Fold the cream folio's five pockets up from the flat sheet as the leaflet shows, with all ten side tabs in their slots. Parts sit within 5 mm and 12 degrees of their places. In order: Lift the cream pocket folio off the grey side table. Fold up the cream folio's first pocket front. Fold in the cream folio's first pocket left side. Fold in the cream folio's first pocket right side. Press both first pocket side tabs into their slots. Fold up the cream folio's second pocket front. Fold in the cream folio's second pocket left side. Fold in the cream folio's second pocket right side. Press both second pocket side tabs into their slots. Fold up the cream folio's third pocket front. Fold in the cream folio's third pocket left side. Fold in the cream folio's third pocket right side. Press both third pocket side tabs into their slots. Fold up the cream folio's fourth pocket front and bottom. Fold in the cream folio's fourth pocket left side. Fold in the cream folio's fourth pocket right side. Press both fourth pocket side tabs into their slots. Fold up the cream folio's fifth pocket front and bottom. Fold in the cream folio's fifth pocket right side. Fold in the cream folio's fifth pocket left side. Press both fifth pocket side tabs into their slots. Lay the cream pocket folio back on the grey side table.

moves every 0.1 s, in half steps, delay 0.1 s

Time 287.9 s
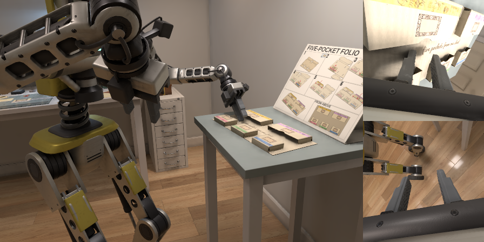C519 R478541383500581558590526464045e410519357 L553593517526571435525430433026e472557580

hold
hold
L497466504
L493424509500500502513
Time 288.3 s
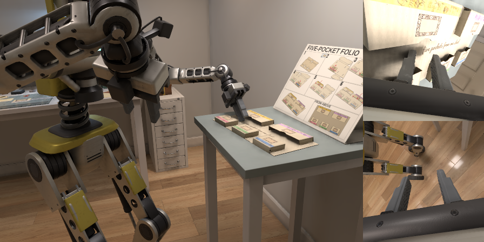C519 R478541383500581559590526464045e410519357 L554592516525571434525430433027e473557580

L485404522
L477410533500500500526
L472414542
L469418544500502500506
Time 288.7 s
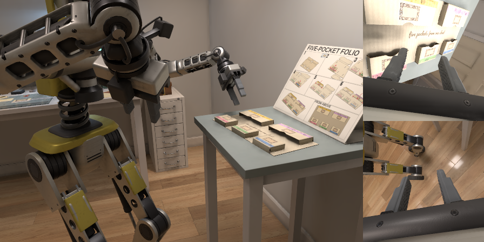C519 R478541383500581559590526464045e410519357 L550573522526571435525430433054e472553583

L474438537
L482460524
L490480511
L497494504
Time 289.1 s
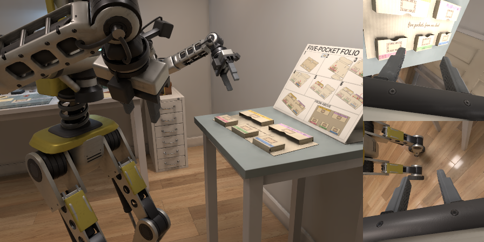C519 R478541383500581559590526464045e410519357 L545561529525571435525430433060e469552584

hold
hold
hold
hold
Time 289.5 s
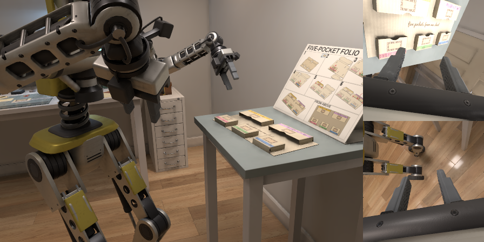C519 R478541383500581559590526464045e410519357 L545561529525571434525430433060e469552584

hold
hold
hold
hold
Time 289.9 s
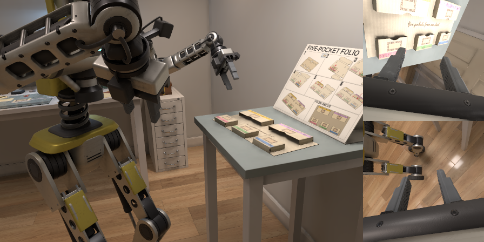C519 R478541383500581559590526464045e410519357 L545561529525571434525430433060e469552584

hold
hold
hold
hold
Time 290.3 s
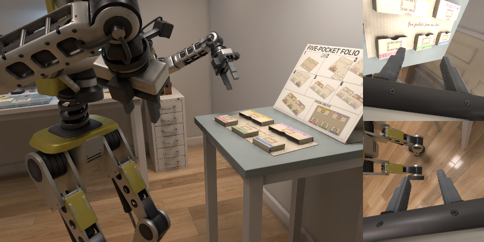C519 R478541383500581559590526464045e410519357 L545561529525571434525430433060e469552584

done
